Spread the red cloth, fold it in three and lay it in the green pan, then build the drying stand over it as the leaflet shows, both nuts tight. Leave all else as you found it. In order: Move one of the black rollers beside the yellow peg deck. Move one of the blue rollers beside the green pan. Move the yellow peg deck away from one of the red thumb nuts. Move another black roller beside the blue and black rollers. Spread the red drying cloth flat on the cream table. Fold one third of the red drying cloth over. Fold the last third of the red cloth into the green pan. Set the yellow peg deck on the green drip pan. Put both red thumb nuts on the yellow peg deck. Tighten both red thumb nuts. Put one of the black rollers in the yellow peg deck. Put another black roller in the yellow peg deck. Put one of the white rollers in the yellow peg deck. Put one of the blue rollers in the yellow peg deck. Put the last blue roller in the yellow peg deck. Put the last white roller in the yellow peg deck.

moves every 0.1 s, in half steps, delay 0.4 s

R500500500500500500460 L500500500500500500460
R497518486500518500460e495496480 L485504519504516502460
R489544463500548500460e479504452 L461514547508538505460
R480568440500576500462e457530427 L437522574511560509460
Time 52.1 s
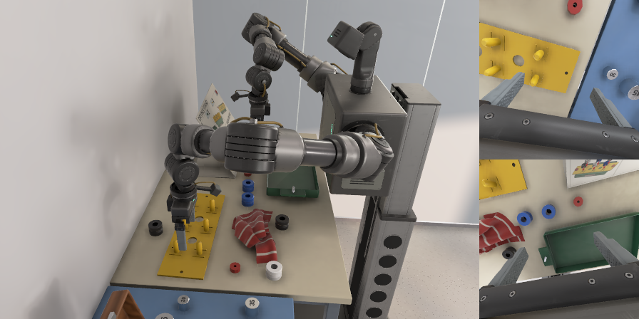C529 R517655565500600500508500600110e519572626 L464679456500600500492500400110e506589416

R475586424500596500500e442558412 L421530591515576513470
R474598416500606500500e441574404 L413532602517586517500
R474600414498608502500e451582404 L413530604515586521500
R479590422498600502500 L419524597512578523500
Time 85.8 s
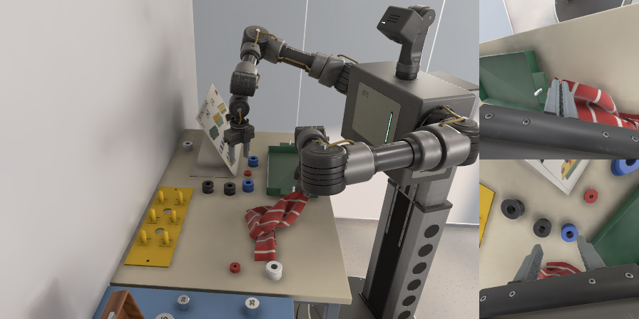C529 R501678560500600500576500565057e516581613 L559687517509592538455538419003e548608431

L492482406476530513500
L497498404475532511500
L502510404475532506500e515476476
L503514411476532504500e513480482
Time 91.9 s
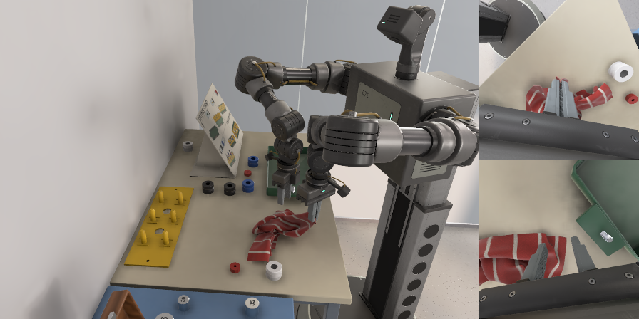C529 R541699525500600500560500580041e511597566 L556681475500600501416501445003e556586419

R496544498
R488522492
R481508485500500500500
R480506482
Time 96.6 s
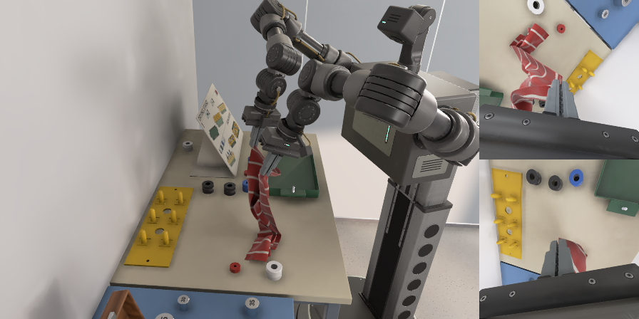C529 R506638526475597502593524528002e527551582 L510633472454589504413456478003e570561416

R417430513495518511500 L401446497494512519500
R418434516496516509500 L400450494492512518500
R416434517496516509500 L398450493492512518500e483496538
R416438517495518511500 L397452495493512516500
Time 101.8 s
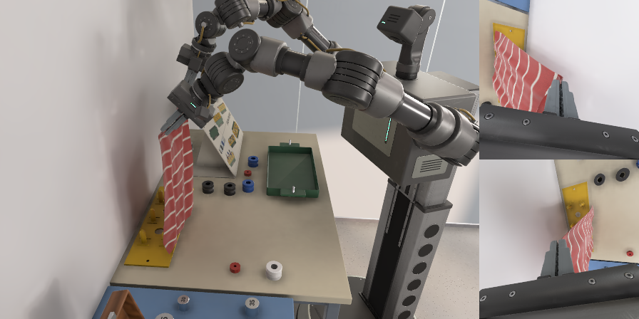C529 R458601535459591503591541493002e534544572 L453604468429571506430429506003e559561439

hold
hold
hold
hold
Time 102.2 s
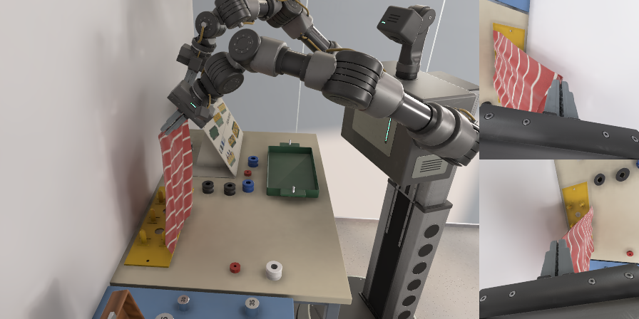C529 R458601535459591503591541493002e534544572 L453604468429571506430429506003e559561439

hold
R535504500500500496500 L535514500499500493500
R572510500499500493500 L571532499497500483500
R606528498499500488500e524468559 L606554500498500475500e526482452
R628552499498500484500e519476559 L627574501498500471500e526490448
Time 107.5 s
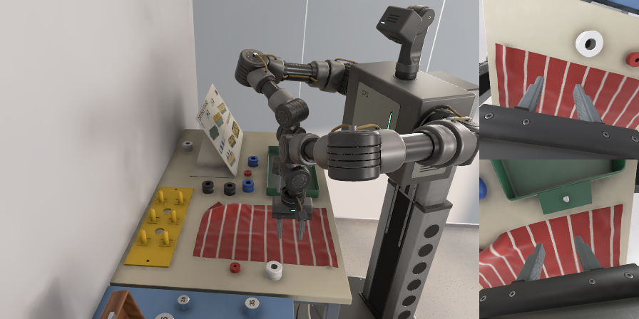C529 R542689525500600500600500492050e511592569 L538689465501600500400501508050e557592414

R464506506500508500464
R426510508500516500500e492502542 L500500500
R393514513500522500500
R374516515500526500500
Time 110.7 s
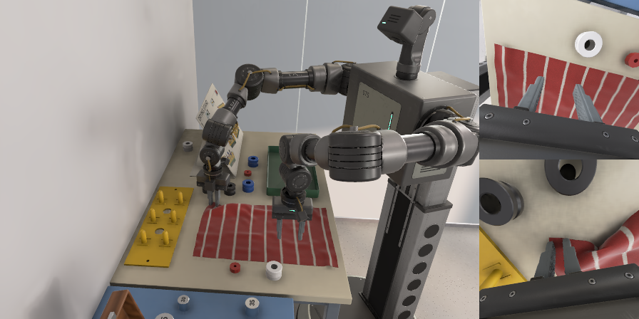C529 R476710535500600500598500483014e509608576 L538689464500600500400500508050e558592414

R514458498500500500500
R542444490499508502500
R556444488499510502500
R554452487500510500500
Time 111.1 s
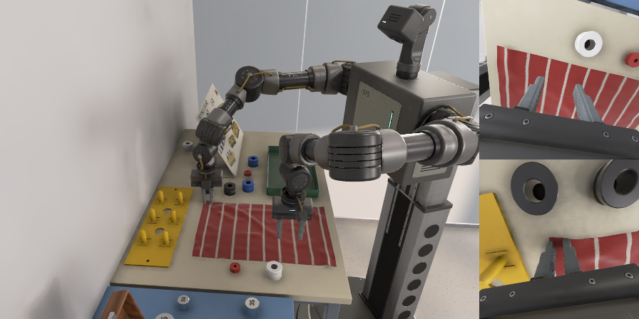C529 R471709537500600500600500503014e509608576 L538689464500600500400500508050e558592414

R537468491501508498500
R520486496
hold
hold
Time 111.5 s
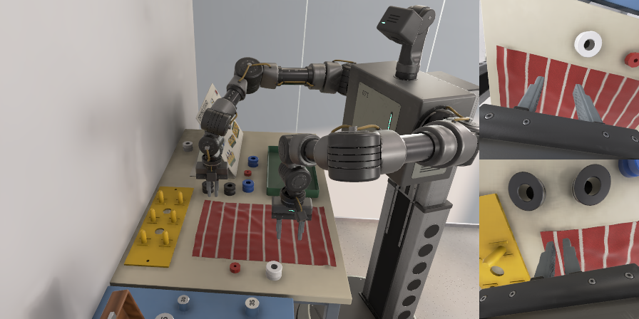C529 R480698535499600500600501498014e509600582 L538689464500600500400500508050e558592414

hold
hold
hold
R501498498
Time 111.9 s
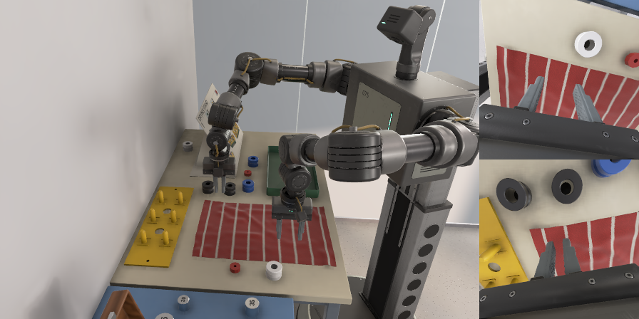C529 R483696534500600500600500496014e509599583 L538689464500600500400500508050e558592414

hold
hold
hold
R531500494500502500536
R564500490
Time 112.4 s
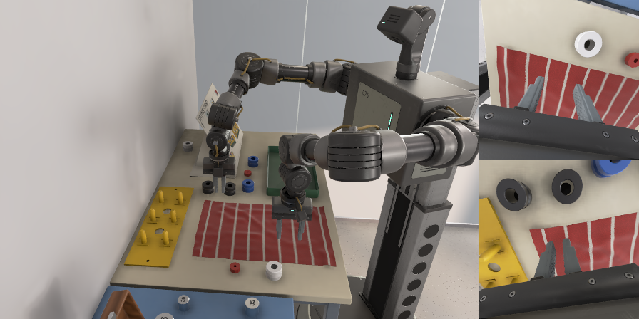C529 R483695534500600500600500496014e509598583 L538689464500600500400500508050e558592414

R590500486
R604498484
R612500485
R610500484
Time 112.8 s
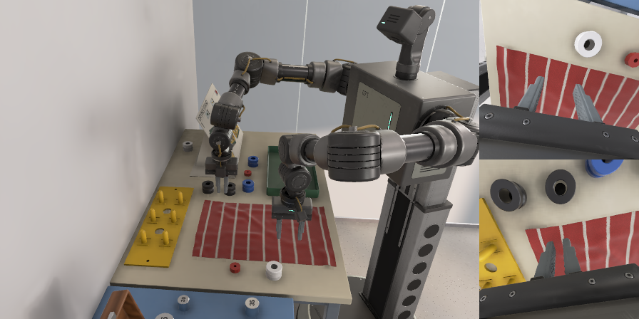C529 R492695533500600500600500495033e509598584 L538689464500600500400500508050e558592414

R609500482
R611500482e502504461 L500504500
R613502483e503502449 L503526503500502500500
R609506482501502498500 L504550506500504500500
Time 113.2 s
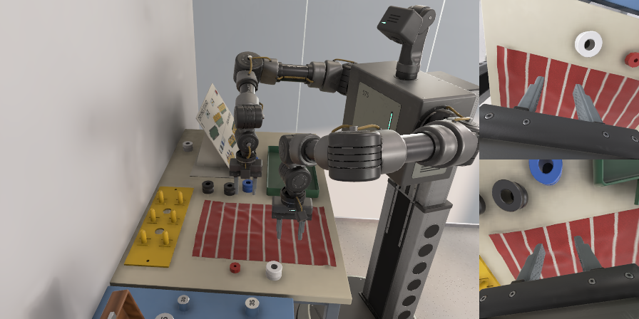C529 R515695529499600500600501495050e509599584 L538689464500600500400500508050e558592414

R584528485501506498500 L504566506500506500500
R555552490500510500500 L506572507500506500500
R525558498498510499500 L503560508502506501500
R508552501498508499500 L502546505
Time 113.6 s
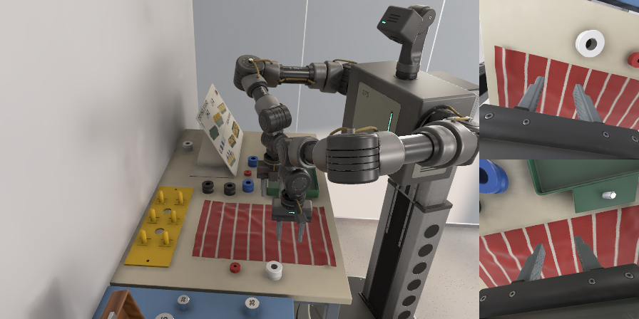C529 R538696526499600500600501494050e509600574 L538696465500600500401500510050e556596415

R501542503 L501534503
R500530500500502500500 L502526501
R501516498500500500500 L500516500
R500508500500498500490 L501506498500498500490
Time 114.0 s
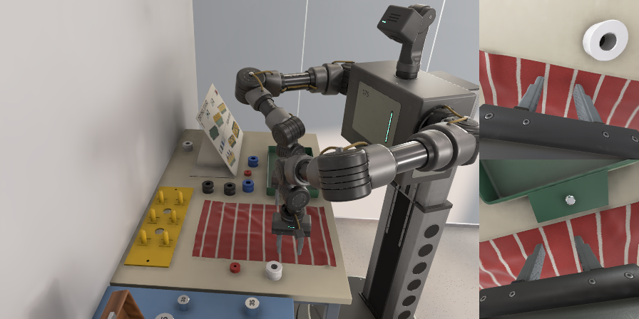C529 R542708525500600500599500487050e510610568 L539708466500600500401500513050e555606417

R500508500500496500490 L501508498500496500490
R498508499500496500490 L500508500500496500490
R498508499500496500490 L500508500500496500492
R497508501500498500490 L498508499500496500490
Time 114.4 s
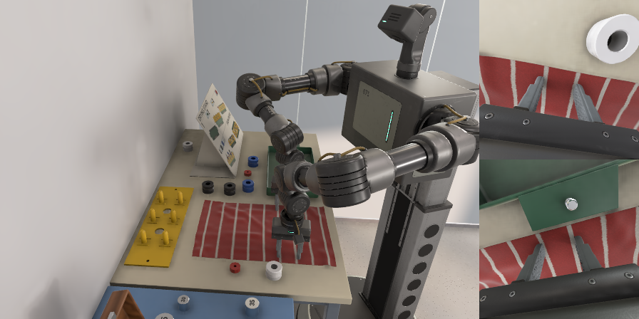C529 R543710525500600500599500488050e510613568 L539710466500600500401500513050e554608417

R497508501500498500493 L498508499500496500490
R497508501500496500490 L498506499500496500490
R497508501500496500490 L498506499500496500492
R497508501500496500490 L498508499500496500490
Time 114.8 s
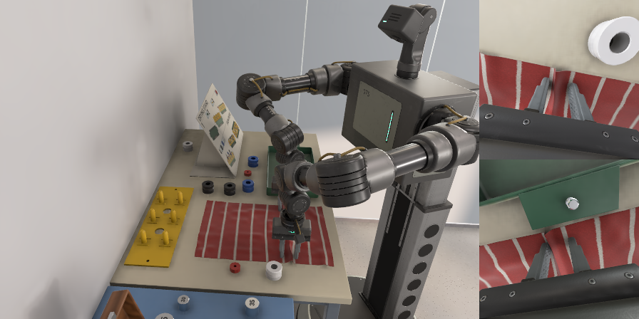C529 R543710525500600500599500490031e510613568 L539710466500600500401500510030e554609417

R499508502500496500492
R499508502500496500494 L500506500501496498494
L500508500501496498494
R497508501500496500495
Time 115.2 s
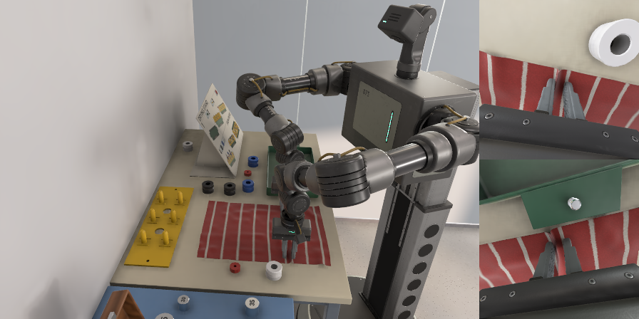C529 R543710525500600500600500492013e510613568 L539710466500600500400500507012e554609417

R497506501 L498506499500498500500
R497504501500496500500 L498504499500496500500
L498502499500496500500
R497502501500496500500 L498500499500496500500
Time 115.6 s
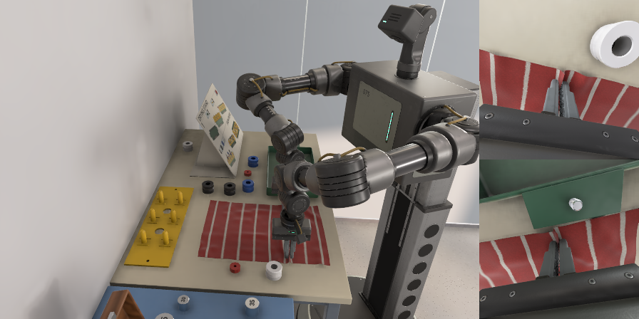C529 R543710525500600500600500495003e510613568 L539710466500600500400500505005e554609417

hold
L500500500500498500495
hold
hold
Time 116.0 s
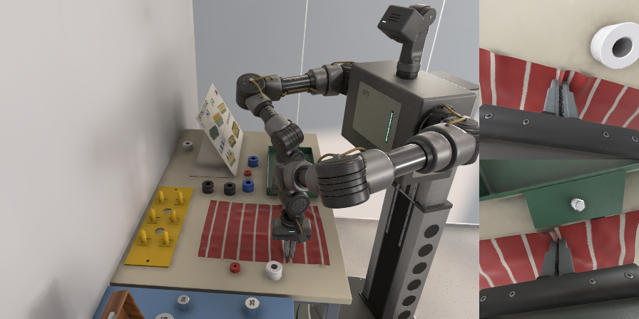C529 R543710525500600500600500497003e510613568 L539710466500600500400500503003e554609417

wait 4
L501500498
hold
hold
hold
R499488502 L500488500
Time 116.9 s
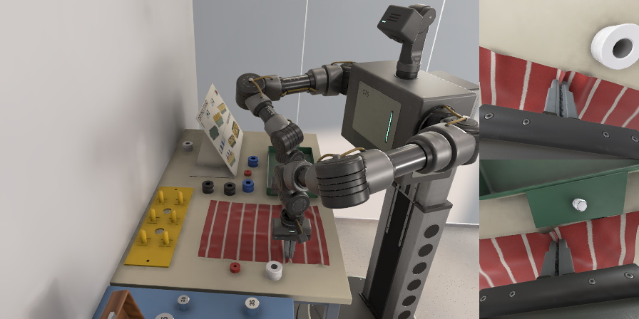C529 R543710525500600500600500498003e510613568 L539710466500600500400500502002e554609417

R499474502 L500472500500502500500e502474496
R500452500500502500500e501452498 L500452500e503456493
R502436501 L502436501500502500500e506448492
R501426498500502500500 L502428501500502500500e509442491
R502428501 L502428501e510442498
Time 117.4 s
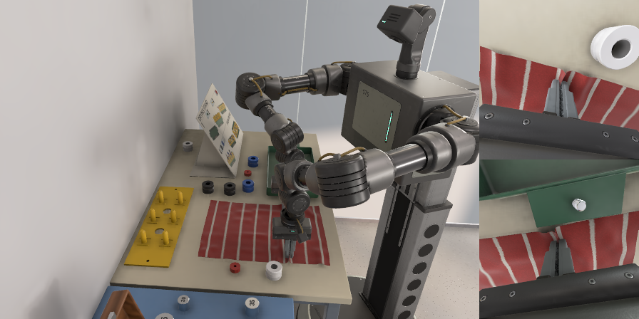C529 R542707525500600500600500498003e510611568 L539707466500600500400500502002e555606417

R500426500501502498500 L500428500501502498500
R499426502 L500426500501502498500
R500428500502502501500 L500428500500504500500
R500432500502502501500 L500430500
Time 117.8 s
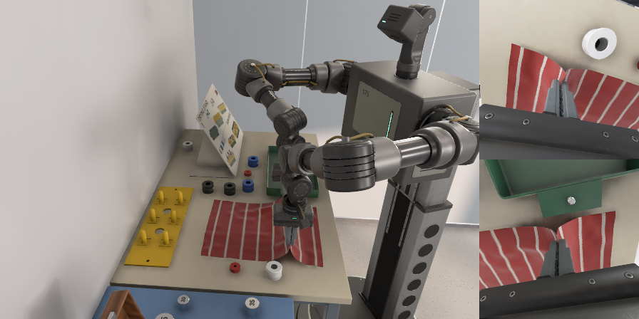C529 R543693525499600499600501496003e510598569 L539693466499600500400499504002e556595415

R501446498500502500500 L500444500
R500464500 L500464500
R499482502 L500484500
hold
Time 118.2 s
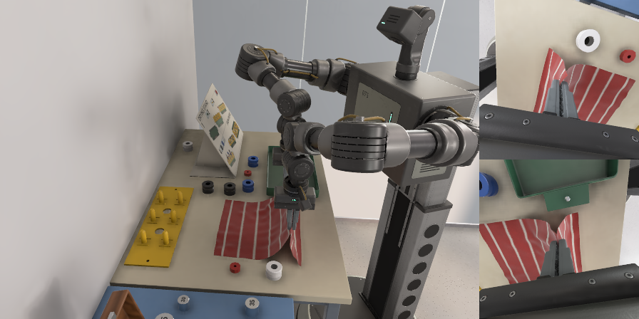C529 R543678525499600500600501495003e512585572 L539678466499600500400499506002e560584414

hold
L500500500
hold
hold
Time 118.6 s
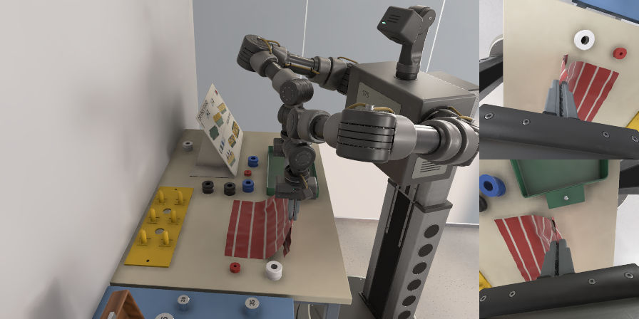C529 R543673525500600500600500494003e513581573 L539673466500600500400500506002e561580414

hold
hold
hold
hold
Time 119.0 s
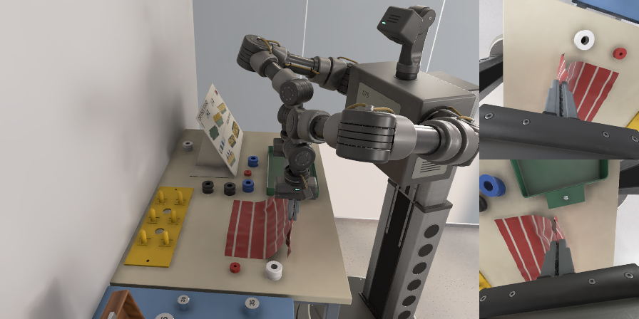C529 R543673525500600500600500494003e513581573 L539673466500600500400500506002e561580414

hold
hold
hold
R489498504500502500500e504482506 L487498505500502500500
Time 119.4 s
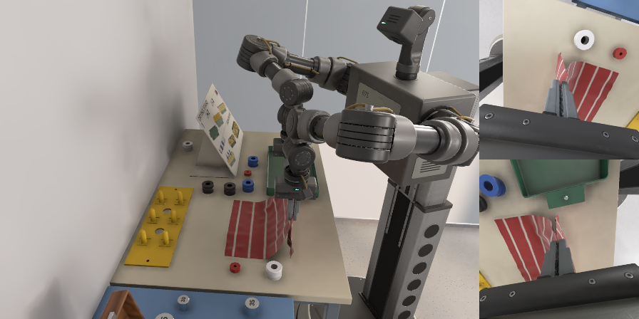C529 R543673525500600500600500494003e513581573 L539673466500600500400500506002e561581414

R476498509e506472516 L471498511
R460498515500504500500e502480529 L451498515500504500500
R448500518e498494539 L442500517500504500500
R448506514500504500500 L443506514
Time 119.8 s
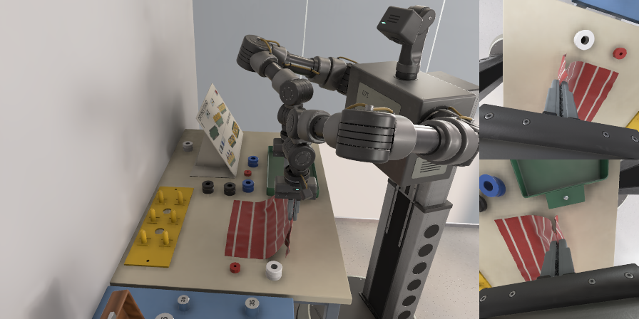C529 R542673525500600500600500494003e513580573 L538673466500600500400500506002e561580414

R452516509 L450518508500502500500
R459530503 L456530504
R457542503 L459542503
R453548503 L453548503
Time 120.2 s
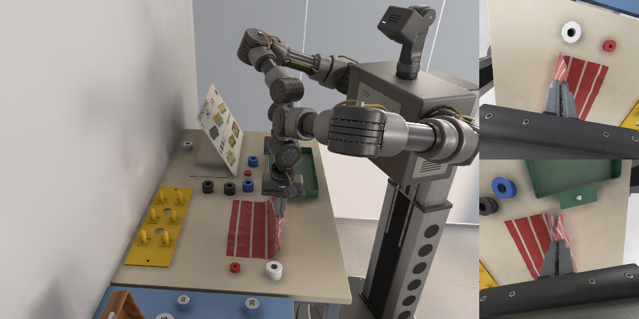C529 R532673528500600500600500491003e513578580 L527673469500600500400500508002e557581421

R449550505 L449550505e477534536
R447550506 L447550506e478532538
R448550507e491546511 L448550507
R452550504e491548509 L452550504
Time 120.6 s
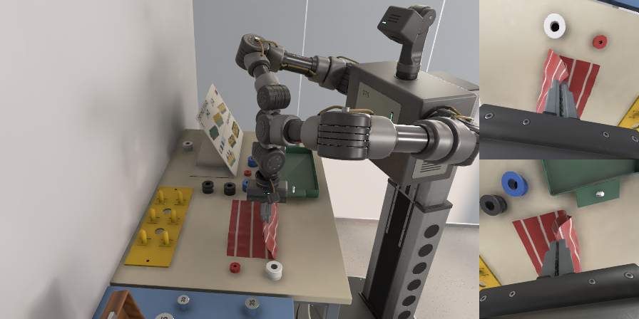C529 R523681529500600500600500491003e511585582 L518681470500600500400500509002e553588426

R454548504 L454548504
R463538503 L463536503
R477526503 L477526503
R491512500 L488512501
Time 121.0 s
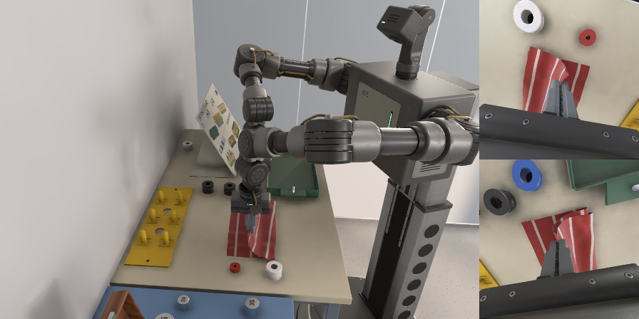C529 R511693530500600500600500491003e509594584 L506693471501600500400501509002e548596434

hold
R500498500
hold
hold
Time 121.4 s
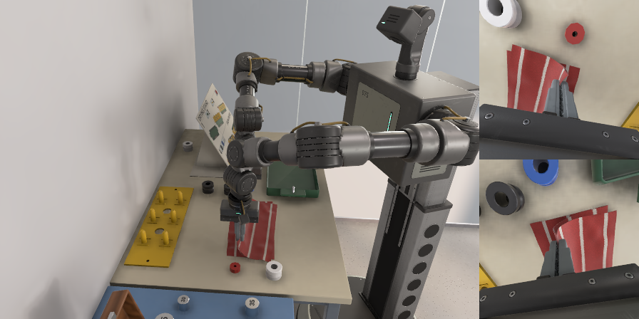C529 R506698531500600500600500491003e509599584 L501698472500600500400500509002e546601439

R494506504499498497500 L498506504499498497500
R489512506500496496500 L497512507500496496500
R482520511500494491500 L491520511500494491500
R476524513499494488500 L486526511499494488500
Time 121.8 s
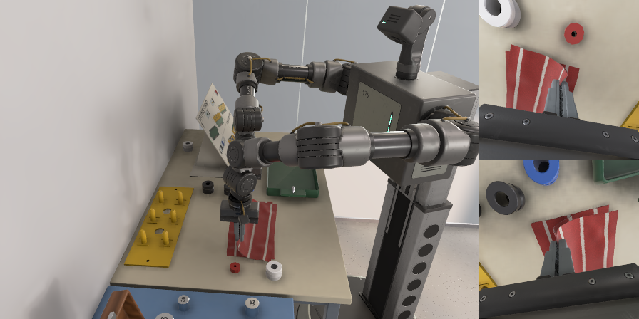C529 R506698531500600500600500491003e509599584 L501698472500600500400500509002e546601439

R473528512499496488500 L484530510499496488500
R475526506500498491500 L483528508498498490500
R479524502499500493500 L483524503499500493500
R482522501499500493500 L484522502499500493500
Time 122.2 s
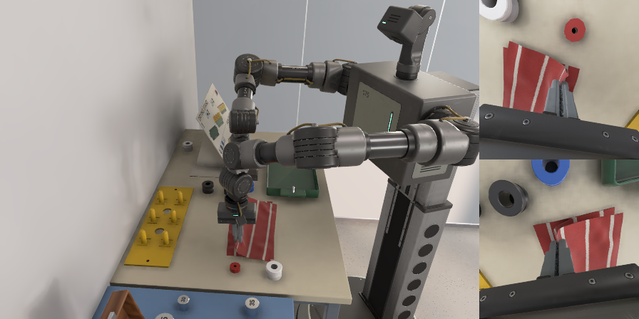C529 R503702533506600500600494495003e508602585 L499702474506600500400506505002e544605447

R487516501 L487516501
R493512501500500496514 L488510501499500497514
R496506500 L492504499
R496502500500500500526 L496502500500500500526
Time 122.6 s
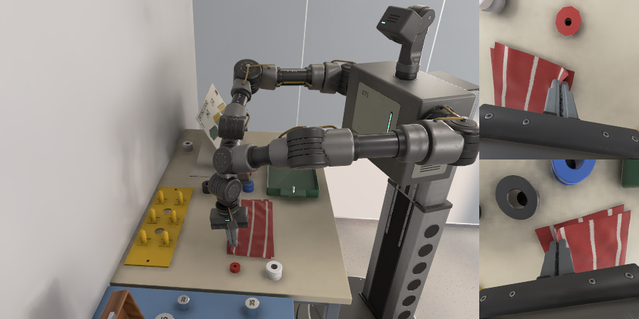C529 R498707533512599499599488495003e508606583 L496707474512599500401512505002e543613460

R496498500 L496500498
R496498500500500500512 L496500500500500500524
R496500500 L496500500
R496498500 L496498500
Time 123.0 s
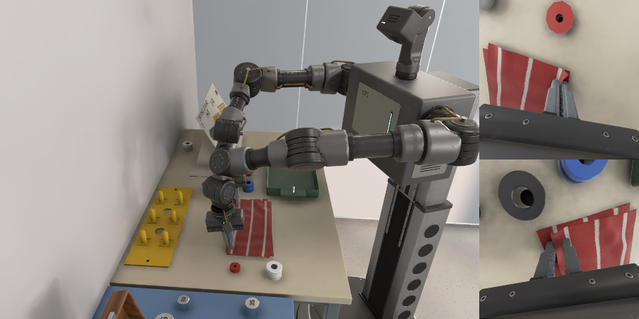C529 R497709534514599499599486496029e508607582 L494708475514599499401514505016e543616465

R496490500501500503500 L496490500
R498478499 L498478499501500503500
R500462500500500504500 L498462499500500504500
R500452500499500506518 L501452498499500506518
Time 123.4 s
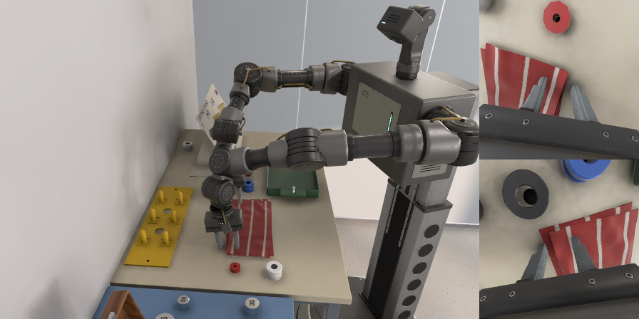C529 R495708534514599499599486496041e508607582 L493708475514599499401514505040e544617467

R505450498500500509500 L506452501500500509500
R518458499500500509500 L518456499501500507500
R540462494501500507500 L539462500501500507500
R562466493501500507500 L564466500501500507500
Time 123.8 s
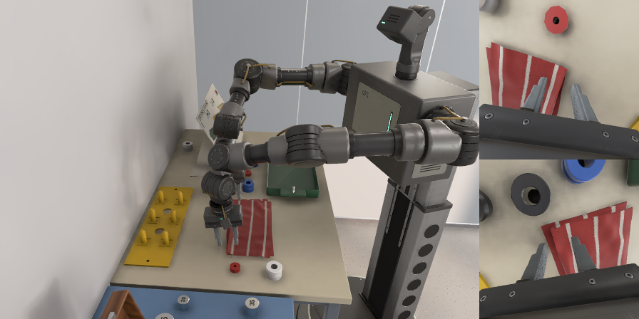C529 R495701534511599499599489496041e508602584 L492702475511599499401511505041e543611462

R587468491501500507500 L588468500500500509500e524458394
R602474489501500507500 L601472500501500507500e527464407
R588482490499500506500 L590480499502500505500
R562490493 L566490499501500503500
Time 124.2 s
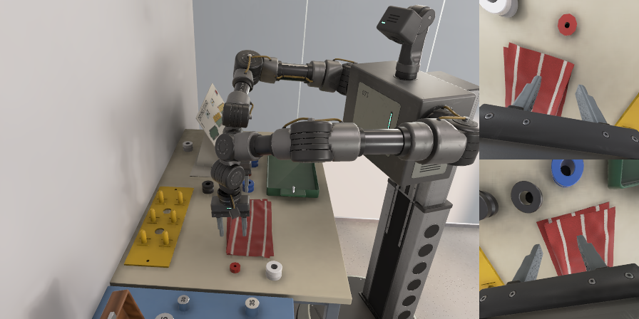C529 R503693533505600500600495496059e509596587 L500694475505600499400505504058e545601445

R531498499500500500500 L535498500
R509502500
hold
hold
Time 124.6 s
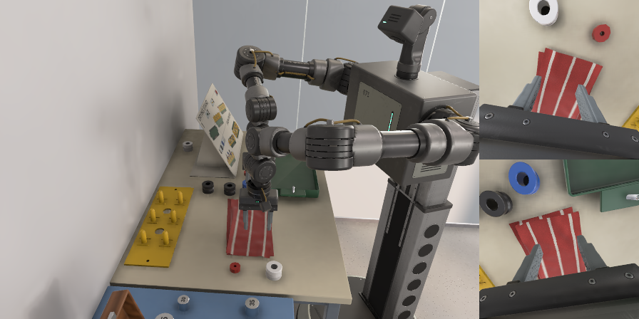C529 R520689531500600499600500495059e509593585 L518689475499600500400499505058e550595429

hold
hold
L502502501
R500500500 L502502501
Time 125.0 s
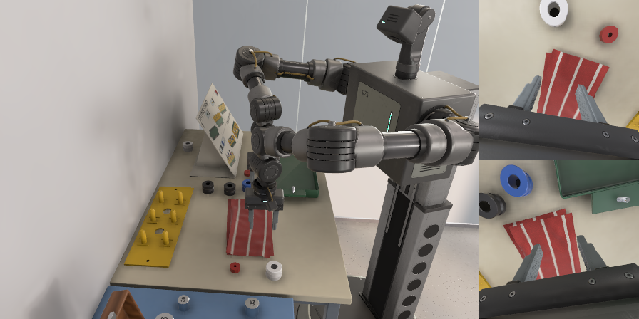C529 R522689531500600500600500496059e509593584 L519689475500600500400500505058e550595428

hold
hold
R511522496502500505500e499508478 L512522497500500504500
R520546496502498510500 L520546496500498509500
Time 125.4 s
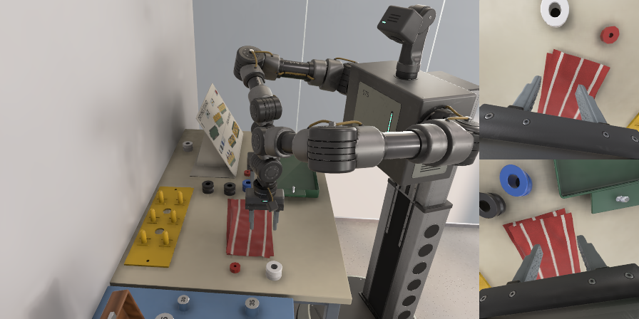C529 R522689531500600500600500495059e509593584 L519689475500600500400500505058e550596428

R517564497500498509500 L518564495500498509500
R508570497 L510570498
R502562501 L504562500
R499548502 L499548502
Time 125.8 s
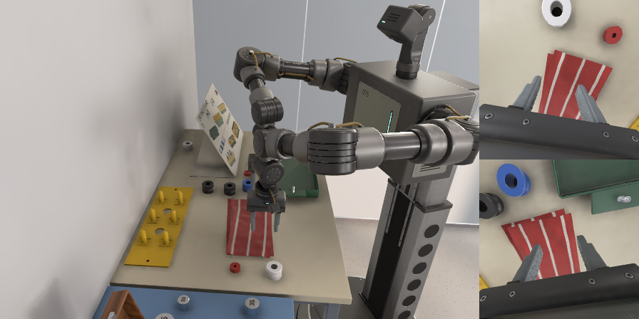C529 R524694531497600501600503496059e509596580 L521694475497600500400497504058e550599427

R500534500 L500534500
R503526499 L502526501
R503514499 L500516500
R500506500500502500492 L500506500500500500492
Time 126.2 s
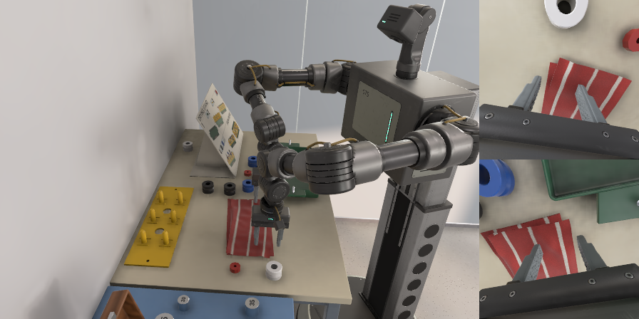C529 R524707530495600500600505496059e508606578 L522707474495600500400495504058e550608426

R496504500500500500500 L497502501
R493504501499498502485 L496502500501500503485
R488504501500500504500 L492502499
R488504501501502503490 L492502499500500500490
